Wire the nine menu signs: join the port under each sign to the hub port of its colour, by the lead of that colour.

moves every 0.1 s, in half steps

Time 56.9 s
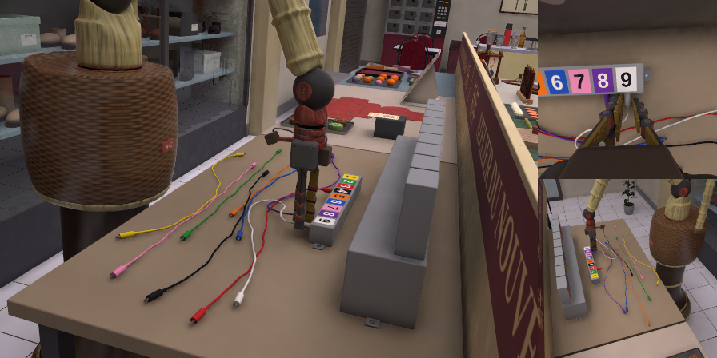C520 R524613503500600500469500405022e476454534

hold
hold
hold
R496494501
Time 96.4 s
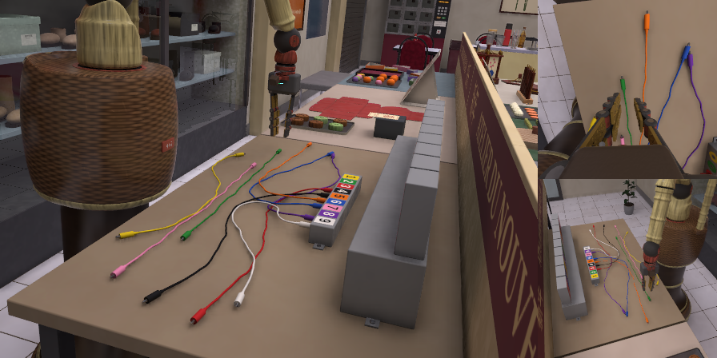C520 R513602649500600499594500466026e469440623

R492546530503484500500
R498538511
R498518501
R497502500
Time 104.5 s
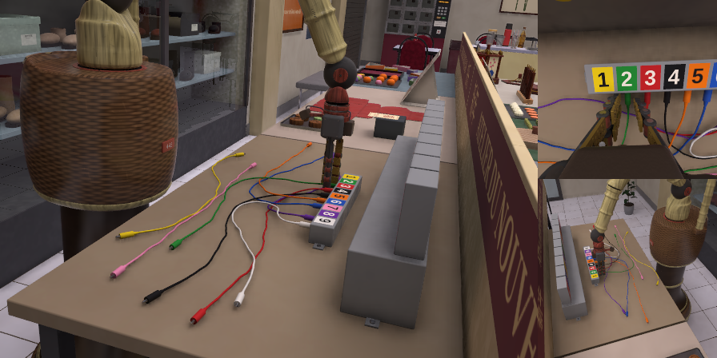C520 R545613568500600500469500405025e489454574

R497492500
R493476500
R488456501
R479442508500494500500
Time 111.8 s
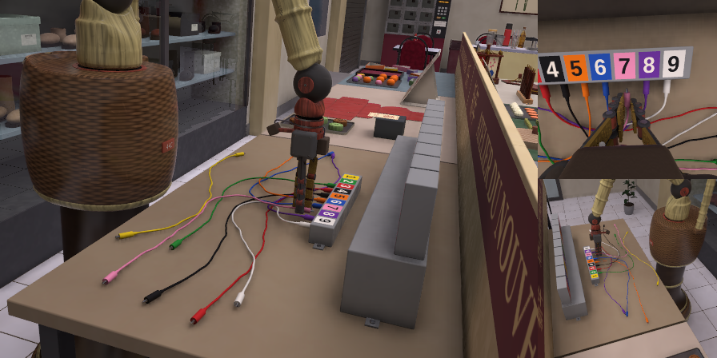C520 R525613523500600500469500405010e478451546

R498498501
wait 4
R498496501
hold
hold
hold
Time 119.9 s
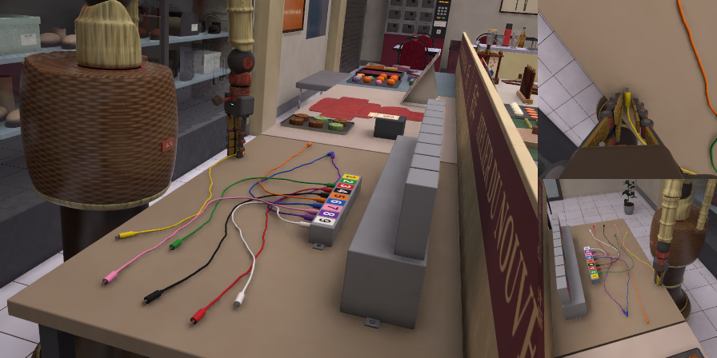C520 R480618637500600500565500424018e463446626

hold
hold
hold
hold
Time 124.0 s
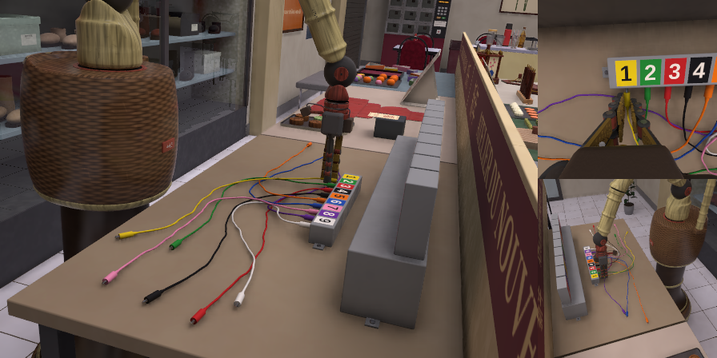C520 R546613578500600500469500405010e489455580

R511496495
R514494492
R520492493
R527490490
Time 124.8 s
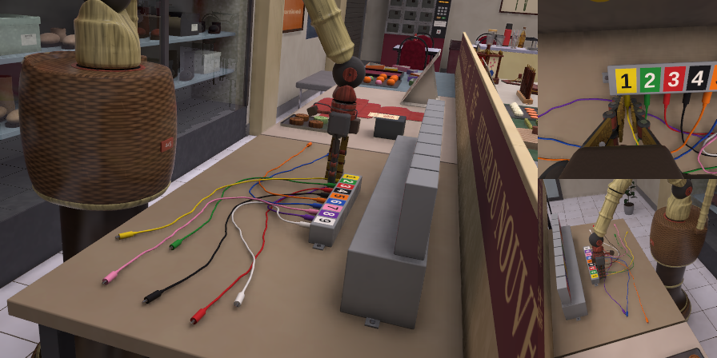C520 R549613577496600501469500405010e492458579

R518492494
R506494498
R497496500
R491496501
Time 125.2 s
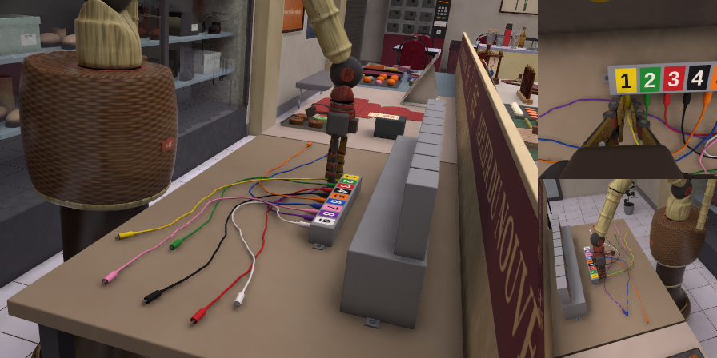C520 R549613577499600501469500405010e491456579

R491496501
hold
hold
R491496501500500500516
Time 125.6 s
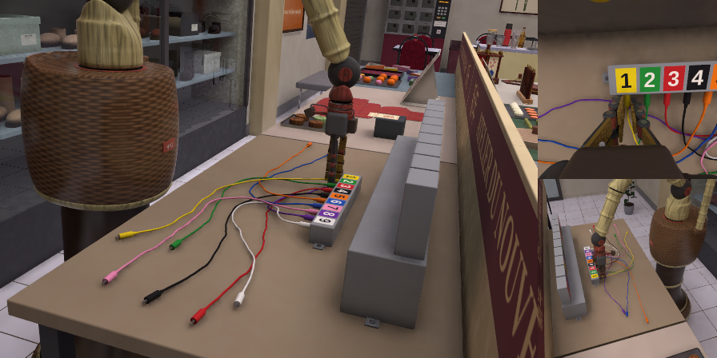C520 R549613577500600500469500405010e490455580

hold
hold
hold
hold
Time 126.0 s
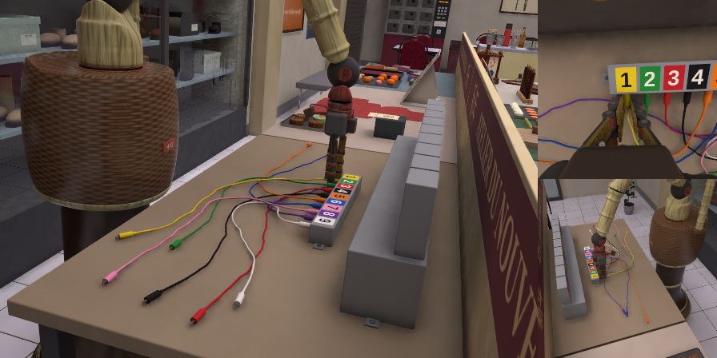C520 R548613577500600500469500405014e490455580

hold
hold
hold
R499494498
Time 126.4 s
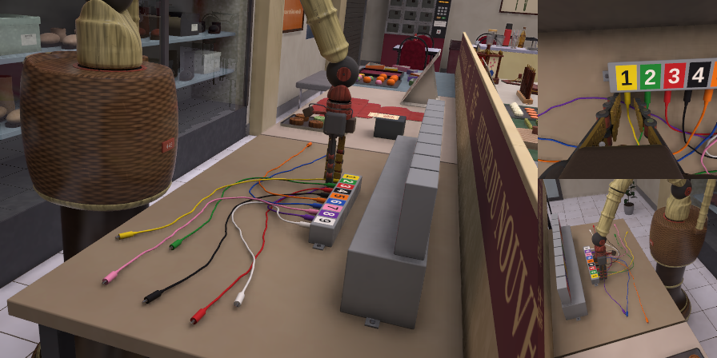C520 R548613578500600500469500405026e490455580

R497488500
R493474500
R487456502
R485442513500494500500
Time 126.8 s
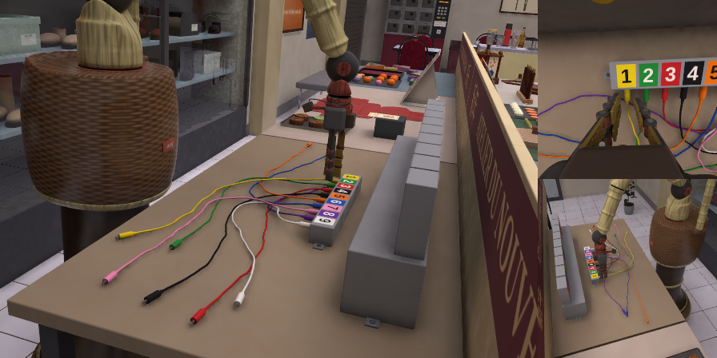C520 R547609578500600500469500405026e487451580

R483442534500486500500
R486456562500474500500
R488478590500462500500
R492492612500452503500
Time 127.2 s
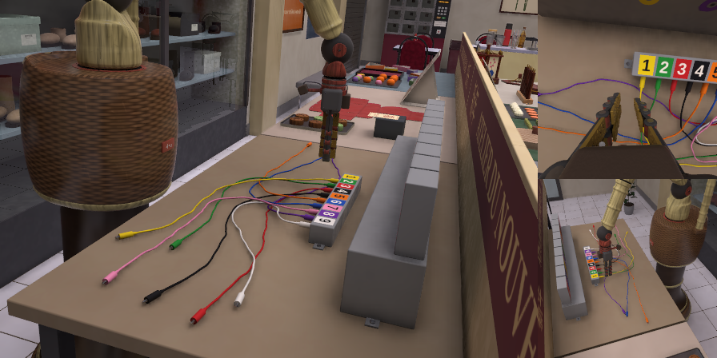C520 R544600590501600500486500401026e483444588

R491498625501446502500
R490496630500444500500
R487496633502442499500
R488494634502442499500
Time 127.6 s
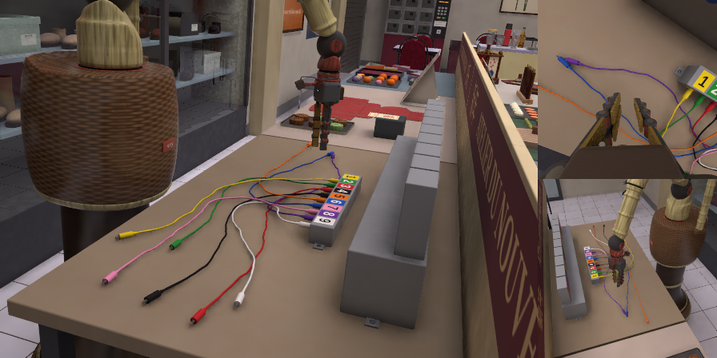C520 R543600618500600499527499404026e482445604

R490494633503442500500
R490496633503442500500
R490496633503442500500
R490496633502442499500
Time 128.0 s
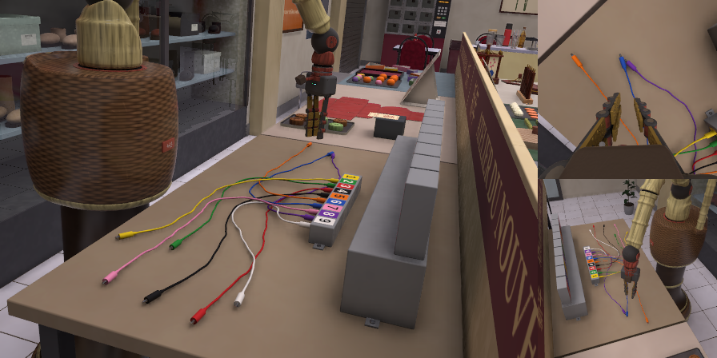C520 R541600647500600500565500424026e480449620

R490496630502442499500
R489500619502448499500
R492510602503456500500
R495526575503468500500
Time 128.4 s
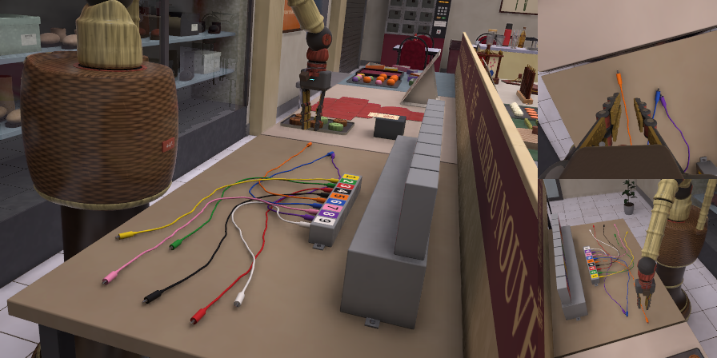C520 R540601673500600499589500454026e478455634

R496542542502480499500
R496540515502492499500
R497524502
R499508498502500499500
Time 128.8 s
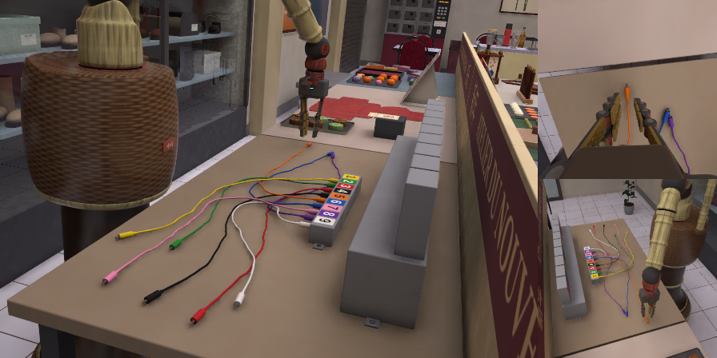C520 R540609679500600500593500462026e479462638

hold
hold
hold
R499502498500500500493
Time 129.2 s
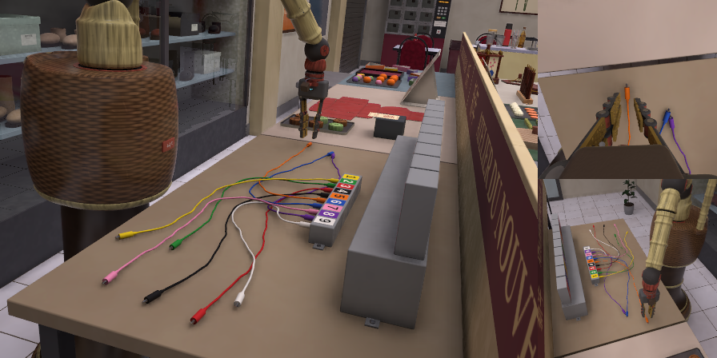C520 R540610679500600500593500462026e479462638

R499512498
R497526500
R497536500
R496532498
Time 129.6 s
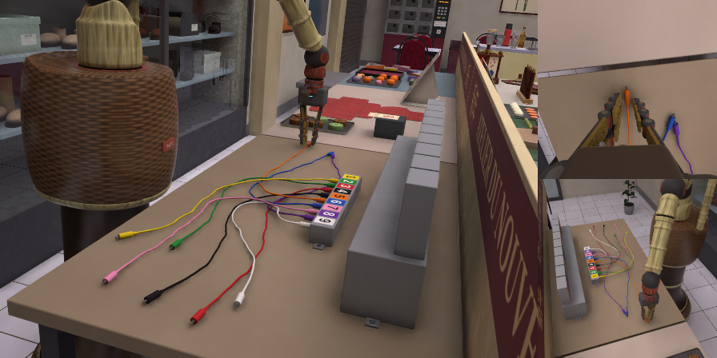C520 R540616679500600500593500462019e481467639

R498518497502502499478
R498506497
hold
hold
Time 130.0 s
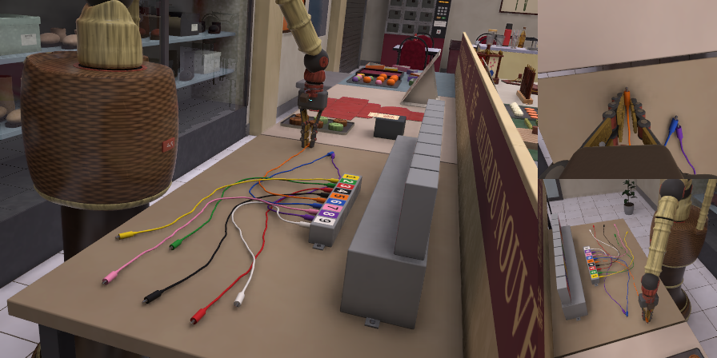C520 R540618678500600500592500461011e481469639

R496494495
R497488490
R496472471500502500500
R495456449500506500500
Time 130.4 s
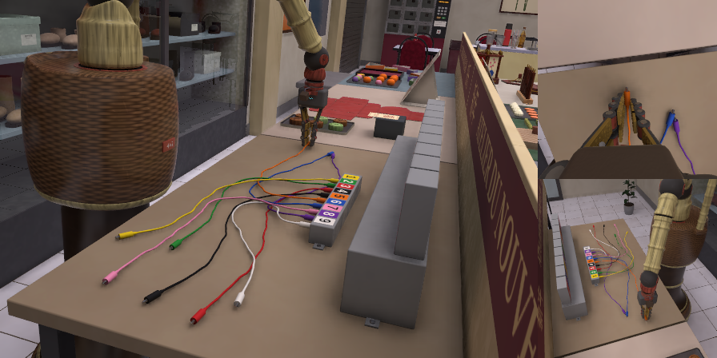C520 R539615675500600500592500460010e481466638

R495436425500510500500
R495422407498512501500
R495414397498514501500
R495412393498514501500
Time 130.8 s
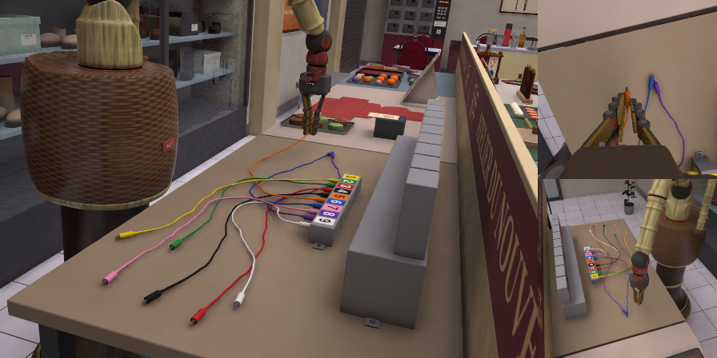C520 R539599655501600501588500452010e478451626

R494418386498516501500
R494430379498520501500
R494448371498526501500
R493466364497530502500
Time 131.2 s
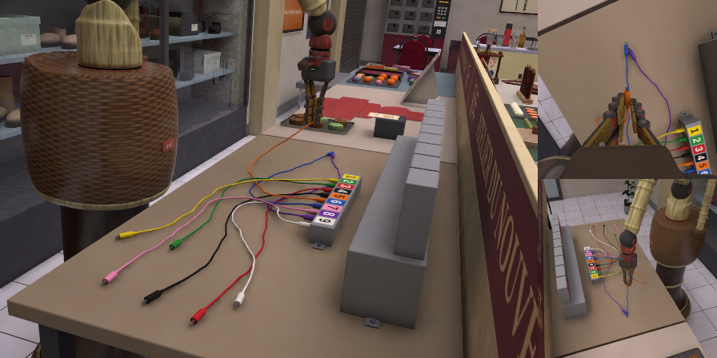C520 R538586629501600501579500439010e473436610

R493484360497534502500
R494494359498536501500
R494498359498536501500
R493498357498538501500
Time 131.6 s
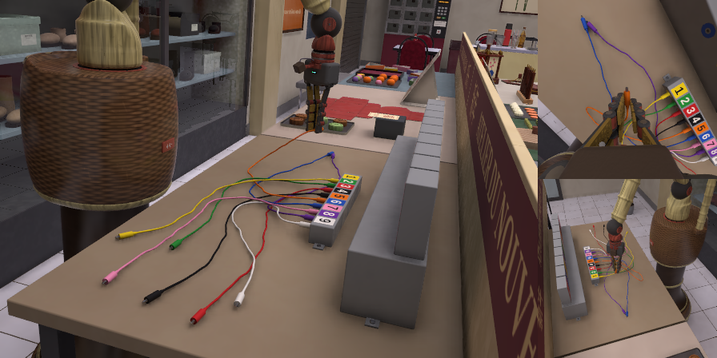C520 R537586600500600501561501420010e473432594

R494496359497538500500
R494496359497538500500
R494496359497536500500
R493498357498536501500
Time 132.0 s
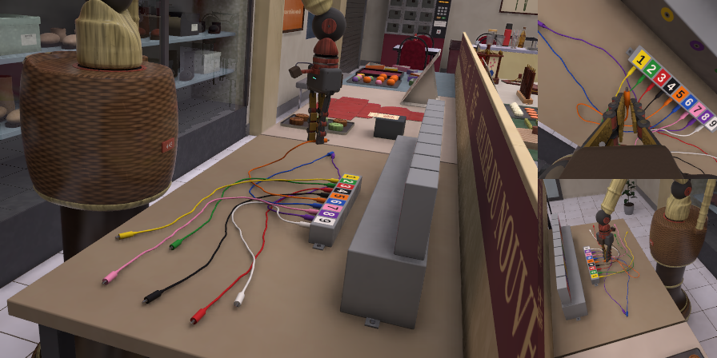C520 R536585570500600501537501407010e472432578

R493498357498538501500
R494498359497538500500
R494498359497538500500
R494498359497538500500
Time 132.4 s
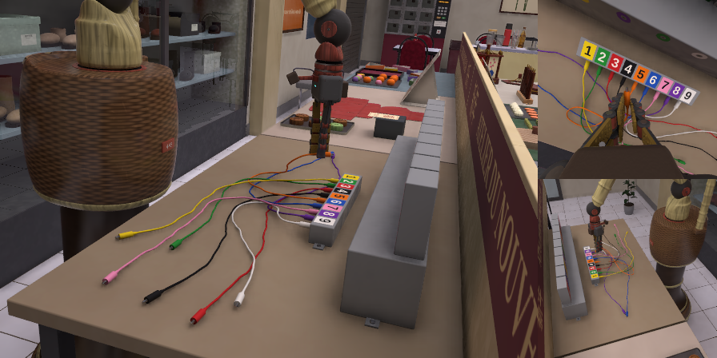C520 R535585541500600501510501401010e472433562

R493496357498536501500
R493498357498536501500
R494498359497538500500
R498502364497536500500
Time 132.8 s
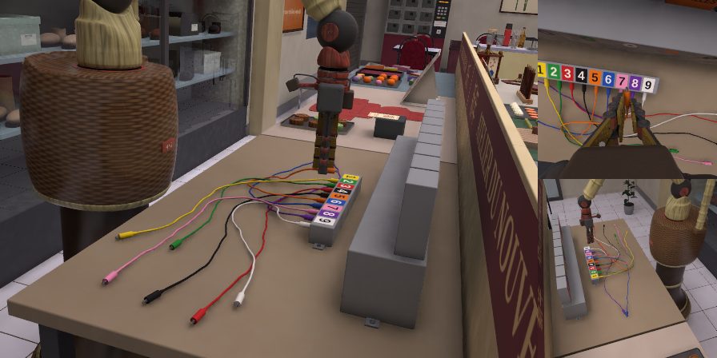C520 R533586511500600501483501401010e471438546

R513516377498530501500
R531530396497524500500
R543540432497514500500
R545538463497506500500
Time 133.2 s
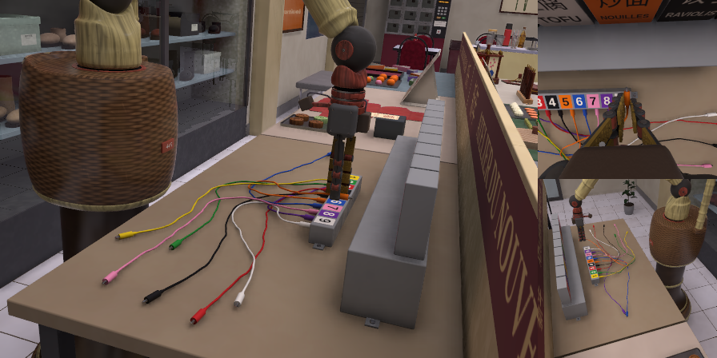C520 R540593492499600501469501405010e475449534

R532526487
R516512498
hold
R498498501
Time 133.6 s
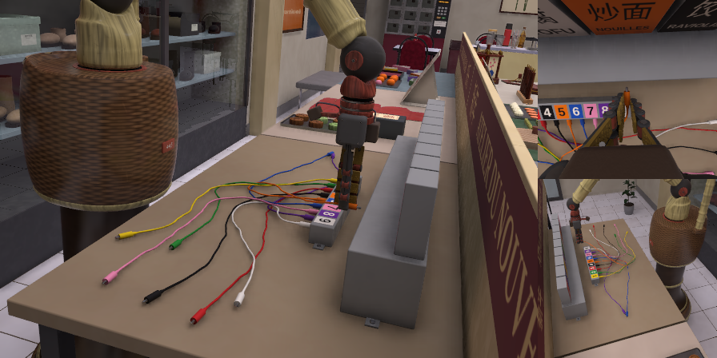C520 R543596491500600500469500405010e478454533

hold
hold
hold
hold
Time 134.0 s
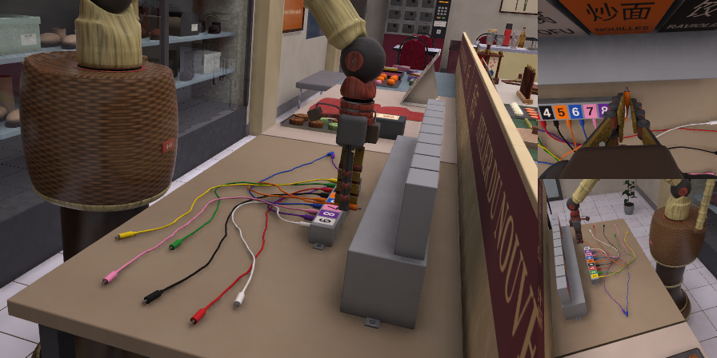C520 R544596491500600500469500405010e478455533

R500494503
R499494506
hold
hold
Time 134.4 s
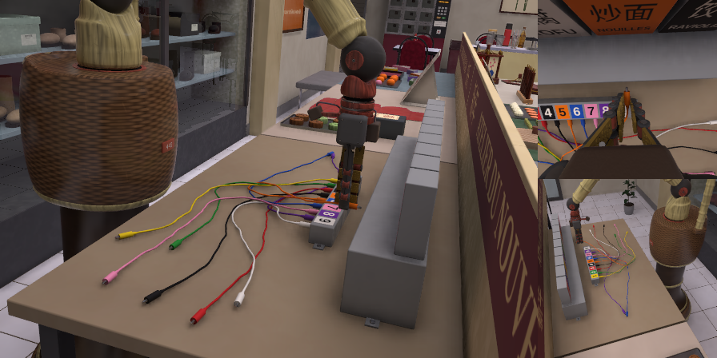C520 R544596491500600500469500405010e478454533

hold
R503496500
R506494501
R509494499
R510494497
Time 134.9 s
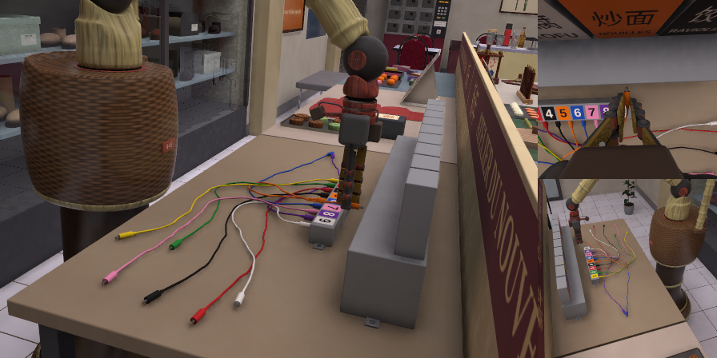C520 R545595491500600500469500405010e479455533

R512496496
R510496497
R512496496
R515494497
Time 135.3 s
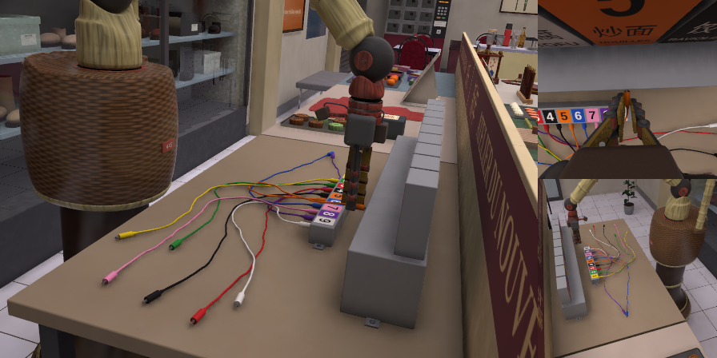C520 R547595490499600501469500405010e480457533

R523492494
R529490492
R533488491498500494500
R537486490
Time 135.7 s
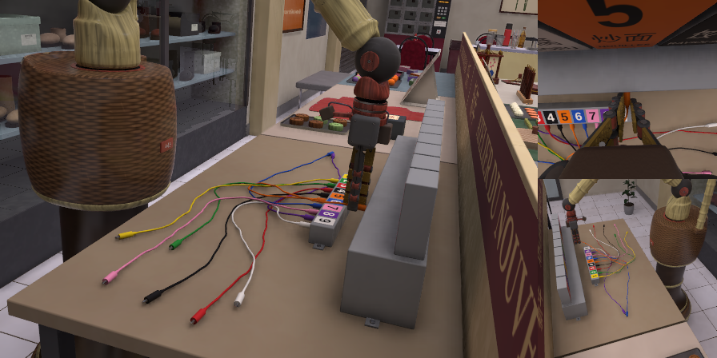C520 R548595490497600501469500405010e482460532

hold
hold
R518488497
R507492500
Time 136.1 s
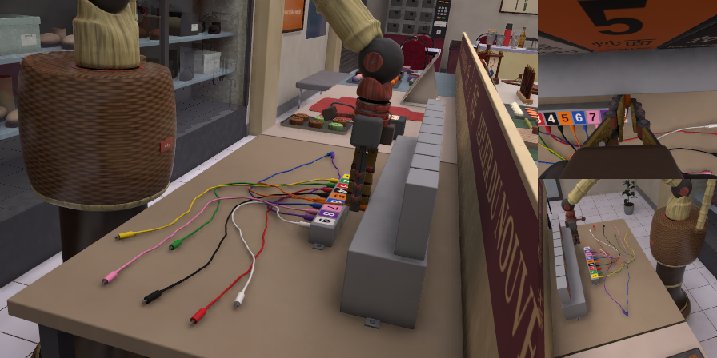C520 R549596489497600501468500405010e482461532

R500492503
R494494505
R492494506
hold
